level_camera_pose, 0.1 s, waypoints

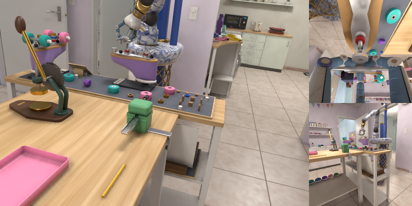R -149 218 1322, -46 88 15, -67 -24 -70, 21, tips 0 -20 130, 16 9 131, -15 9 132. Base. Camera 1246, 4 39 92, 100 -10 0
R463555581454588515433476430021t500500500i500500500m500500500 B500500500

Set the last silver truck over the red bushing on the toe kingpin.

R463555581454588514432476430007t500508496i486493491m517492486
